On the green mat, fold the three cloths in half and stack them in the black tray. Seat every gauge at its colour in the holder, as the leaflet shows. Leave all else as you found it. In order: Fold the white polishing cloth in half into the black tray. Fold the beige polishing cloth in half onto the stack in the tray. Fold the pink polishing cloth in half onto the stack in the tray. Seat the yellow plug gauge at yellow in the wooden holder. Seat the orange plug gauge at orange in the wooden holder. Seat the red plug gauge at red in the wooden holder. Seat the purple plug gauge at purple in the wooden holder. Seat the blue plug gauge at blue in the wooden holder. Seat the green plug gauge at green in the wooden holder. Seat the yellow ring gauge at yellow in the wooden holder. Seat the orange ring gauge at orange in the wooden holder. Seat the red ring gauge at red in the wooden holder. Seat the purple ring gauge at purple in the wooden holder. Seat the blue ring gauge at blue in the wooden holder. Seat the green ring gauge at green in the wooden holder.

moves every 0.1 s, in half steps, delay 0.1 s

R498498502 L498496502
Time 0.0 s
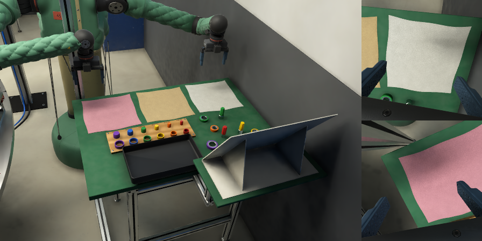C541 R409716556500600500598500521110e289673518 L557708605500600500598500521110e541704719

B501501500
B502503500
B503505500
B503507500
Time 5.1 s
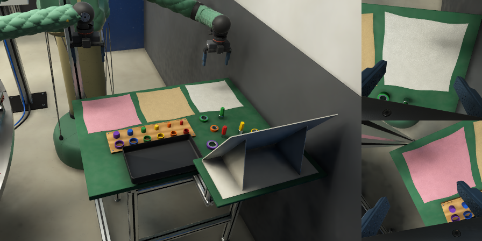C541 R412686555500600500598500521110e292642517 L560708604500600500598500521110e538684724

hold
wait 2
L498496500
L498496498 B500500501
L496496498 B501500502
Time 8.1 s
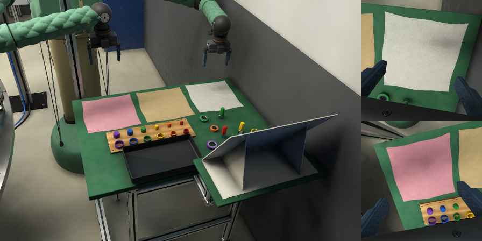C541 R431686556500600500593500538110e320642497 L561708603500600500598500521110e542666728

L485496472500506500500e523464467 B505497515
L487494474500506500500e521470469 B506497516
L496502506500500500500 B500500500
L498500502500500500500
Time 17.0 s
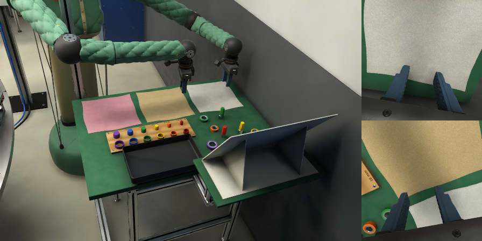C541 R521726572500600500482500598042e402656528 L578734600500600500471500596040e529696716

L487496448500508500500 B504492522
L487494446500510500500 B505491523
L486496444500510500500 B505491524
L486494442500510498500 B505491525
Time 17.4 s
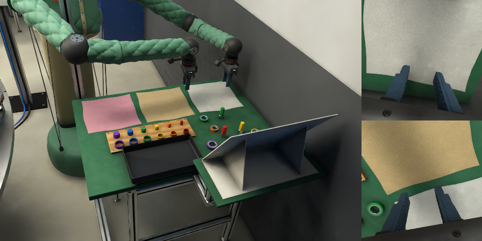C541 R525726580500600500476500597042e408656528 L579733600499600500470499596040e526699713

L486496444498510500500 B505491524
L487496448498508500500 B505491522
L487496452500508500500 B504492521
L487496456500508498500 B504493519
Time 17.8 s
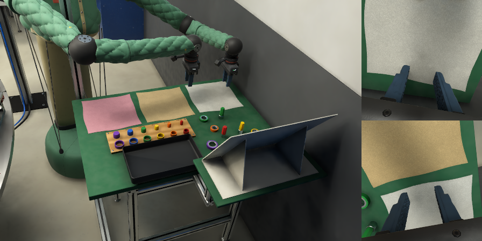C541 R528726586500600500470500596042e415656528 L578733600499600500470500596040e521702711

L491496462500506498500 B503494517
L491496468500506500500 B503494514
L493496474 B502496511
L494496482500504500500 B502497509
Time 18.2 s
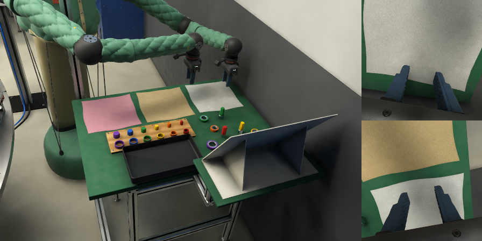C541 R529726591500600500466500594042e419656529 L578733600499600500470500596040e519703709

L496496490
hold
hold
hold
R498500500 L498498500e506496492
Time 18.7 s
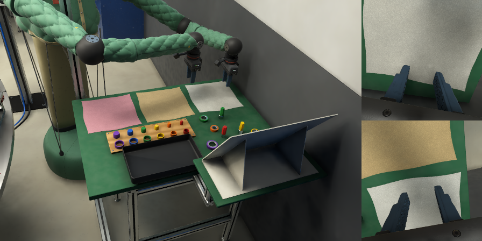C541 R530726593500600500466500594042e420656529 L579733600500600500471500596040e519703709

R502504498 L500500500e510488496
R506512496 L502504502e512484498
R512518496500502500500 L504508504e510486498
R516528498 L506514506e506494494
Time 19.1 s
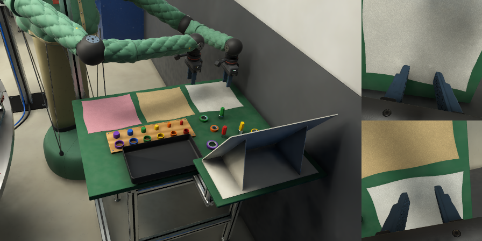C541 R532729591500600500467500594042e421657530 L579735600500600500471499596040e520700711

R522534497500502500500 L512518508
R500496500 L496494504
R500498498500500500500
hold
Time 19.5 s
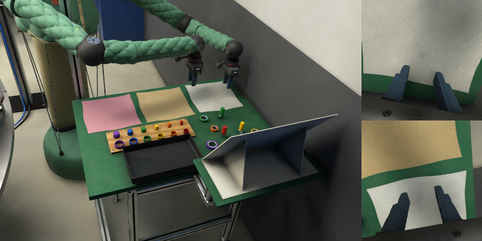C541 R532729591500600501467499594042e421657531 L579735600500600500471500596040e521699712

R498496504
hold
R496496498
R492498492
R488496486
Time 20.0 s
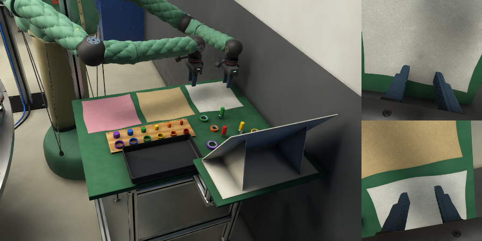C541 R532730590500600500467500594042e421658530 L580736601499600500471500596040e521699712

R486496486
hold
R494496494
hold
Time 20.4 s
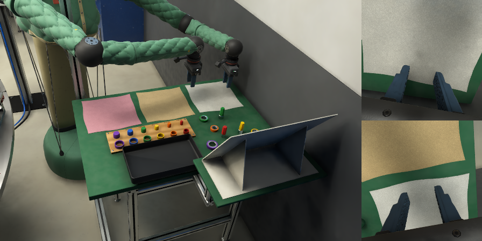C541 R530730589500600500466500594042e419658528 L579736601499600500471500596040e521699711

hold
R498498502500500496500
R500502500502500494500 L500498502
R504506500504500488500 L502502502
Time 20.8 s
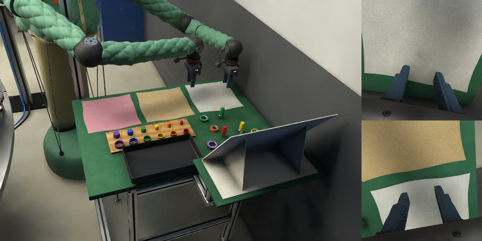C541 R530730588502600501467500594042e418658527 L580736601499600500471500596040e521699711

R506510500508502482500 L502506502
R510514500509502476500 L504508502
R512518498511502472500 L506510504
R514520500509502468500 L506510504500498498500
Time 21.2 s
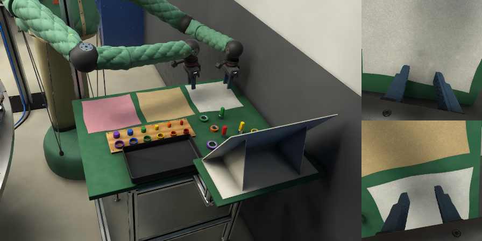C541 R533734588520598507468500595042e413664523 L581738601500600500471500596040e520700711

R516522500509502468500 L506512506
R518526502509502472500 L506514504
R522526501507502478500e490538508 L508516504
R520530503506502484500e500532516 L508520504
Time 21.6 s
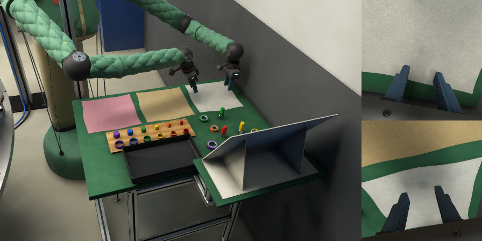C541 R538740588537592512469500595042e407672520 L583742602500600500470500595040e520700711

R520528503504500490500 L506520504
R514530504 L502522502
R510526504 L502520502
R504520502 L500518502
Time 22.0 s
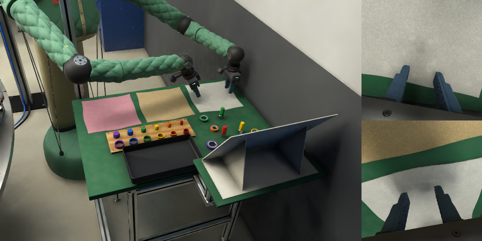C541 R541745589540591513469500595042e408676523 L584747602500600500470500595040e519702711

R500516500 L498514500
R498510500 L496508500
R498504502 L498502500
R498500502 L498498500
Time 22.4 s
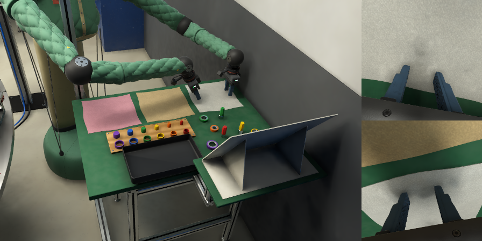C541 R541749589540591513469500595042e408677524 L584750602500600500470500595040e519703711

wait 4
L498496502
hold
hold
L498496502
hold
hold
hold
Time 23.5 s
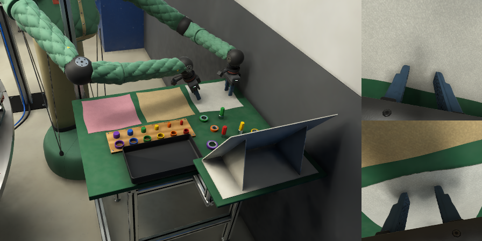C541 R542749589540591513469500595042e408677524 L585750603500600500470500595040e519703711

R496498502 L496498500
R496500502 L496500500
R498502502 L498502500
R498502500 L498502502
R498504500 L498502502
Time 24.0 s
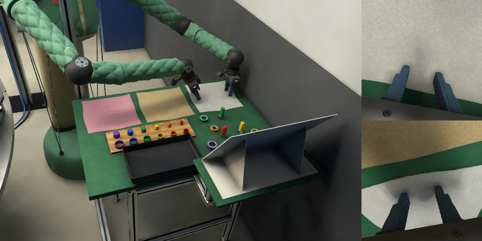C541 R542750589540591513469500595042e408678524 L585751603500600500470500595040e518703711

L498502500
R496504500500500500497 L498502500
L498504500
hold
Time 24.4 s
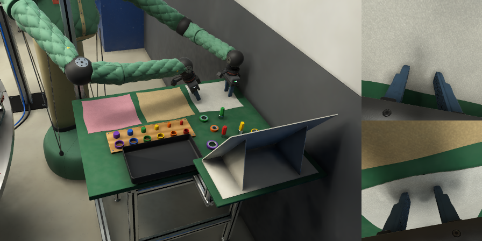C541 R541750589540591513469500595039e408678525 L585751603500600500470500595040e518703710

R498502500500500500496 L498502500500500500495
hold
hold
R498504500
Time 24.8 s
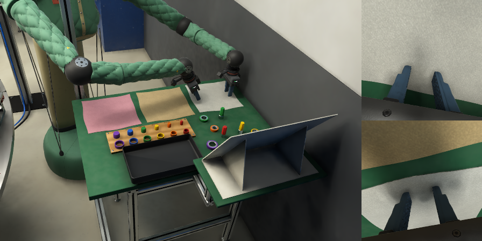C541 R541750589540591513469500595036e408678525 L585751602500600500470500595036e518703710

R498502500500502500495 L498502502500500500496
hold
R498502500500500500496 L496502502500500500495
hold
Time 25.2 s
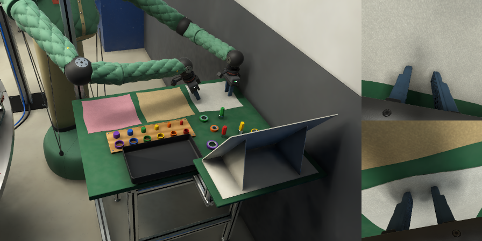C541 R542750589540590513469500595028e408679525 L585751603501600500470500595028e518703710

R498502500500500500495 L498502500500500500495
hold
R498502500500500500495 L498502502500500500496
hold
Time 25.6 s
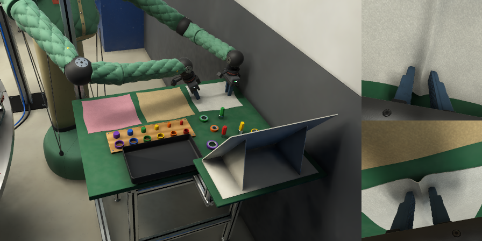C541 R542750589541590513469500595019e408679525 L585751602500600500470500595020e518703710

R496502500500500500496 L496500502500498500495
hold
R498502500500500500495 L498502500500500500496
hold
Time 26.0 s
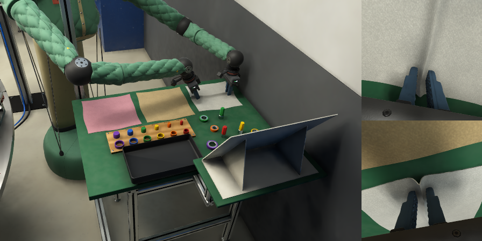C541 R542750589541590513469500595012e408679525 L585751603500600500469500595012e518703710

R498502500500500500497 L498502502500500500497
hold
R496502500500500500497 L498502502500500500497
hold
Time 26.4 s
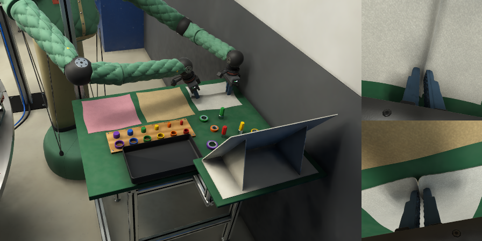C541 R542750589541590513469500595002e408679525 L585751602500600500470500595003e518703710

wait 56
R498498500 L496498502
R498494500 L496492502
R496482500 L498482500
R496468500 L498468500
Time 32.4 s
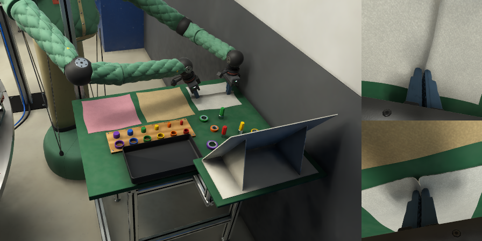C541 R542750589541590513469500595002e408678524 L585751603500600500470500595003e518703711

R496458500 L496458500
R496454500 L496452502
R496454500 L498452502
R498454500 L498454500
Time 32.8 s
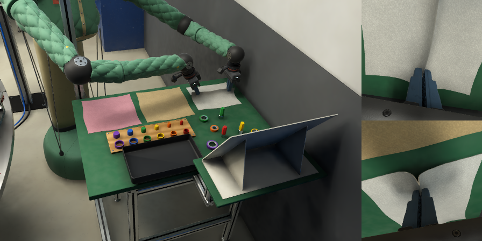C541 R541741589541590513469500595002e408675522 L585742603500600500470500595003e520700711

R498454500e514478504 L498454500
R498452500 L498452502
R496454500 L498454502
R496454500 L498454500
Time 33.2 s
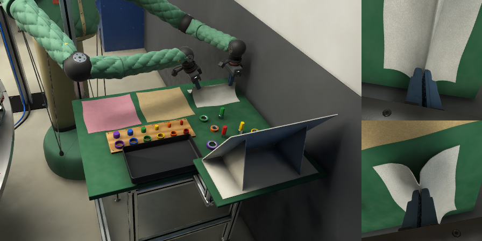C541 R542733589541590513469500595002e408670520 L585734603500600500470500595003e522698711

R498454500 L496454500
R498456500 L496454500
R498458502 L498458500e518474492
R496462502 L498462500e524460499
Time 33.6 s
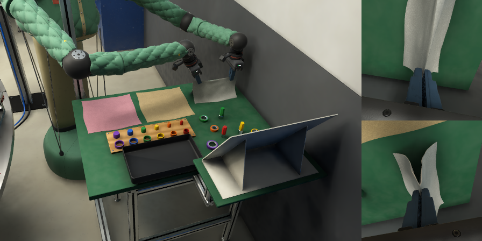C541 R542723589541590513469500595002e409666519 L584725602500600500470500595003e524694711

R496472502 L498470502e518468498
R496482500 L496482502
R498490500
L498494500
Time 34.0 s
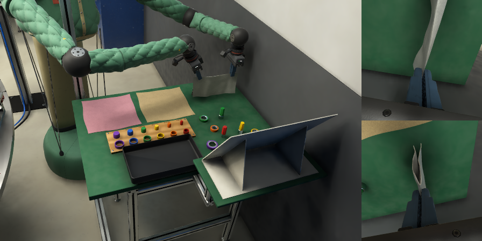C541 R542720589541590513469500595002e409664518 L585721603500600500470500595003e526689713

hold
hold
hold
L496496502
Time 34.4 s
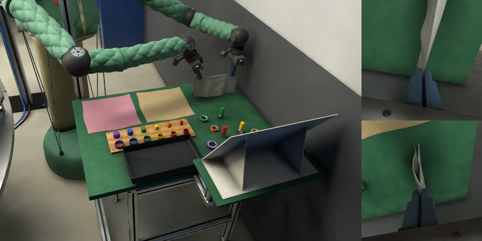C541 R542720589541590513469500595002e409664519 L585721602500600500470500595003e526689713

hold
hold
hold
hold
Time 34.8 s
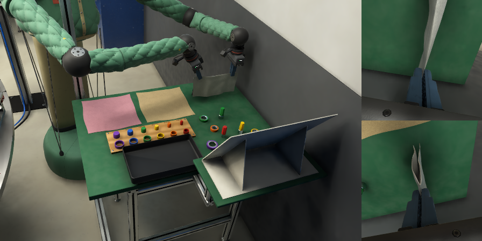C541 R542720589541590513469500595002e409664519 L585721603500600500470500595003e526689713

hold
hold
hold
hold
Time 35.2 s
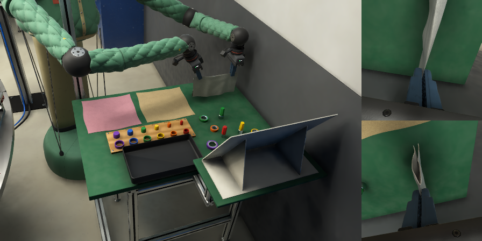C541 R542720589541590513469500595002e409664519 L585721603500600500470500595003e526689713

hold
R492494498 L494494498
R488492496 L488492496
R480488491 L480488493
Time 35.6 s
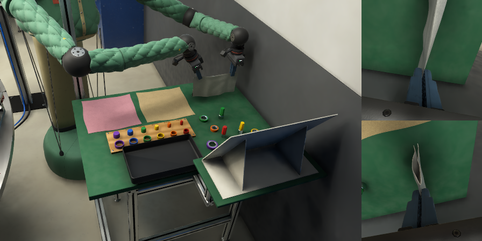C541 R541719589541590513469500595002e408664518 L584721602500600500470500595003e526689712

R472484489 L474482489e508492490
R464478483e485490480 L464478485e514478494
R455476479 L455474481e514478492
R447472473 L447474473e516476488
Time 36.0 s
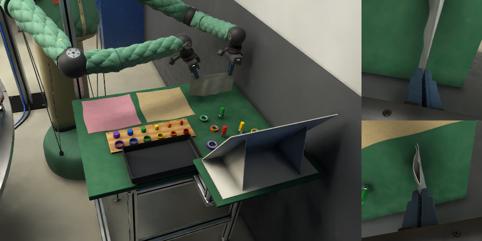C541 R536717586541590513469500595002e403661512 L578718600501600500470500595003e528685713

R439474468500498502500 L441472470e514482482
R437474464 L437474466500498502500e507500474
R433478462 L431478462e507502470
R431482458 L431482458e511494468
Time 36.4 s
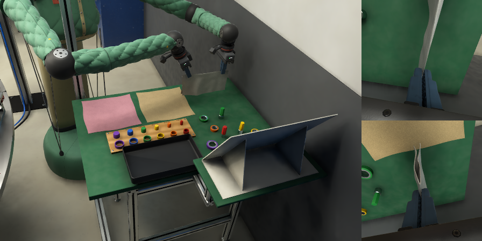C541 R524712579540591513469500595002e393659502 L567713593500600500469500595003e530682711

R431486456 L431482458e511496464
R429490452500498500500 L429488454500498500500e511496462
R429492450 L427492452e511498456
R431492450500498500500 L431492452
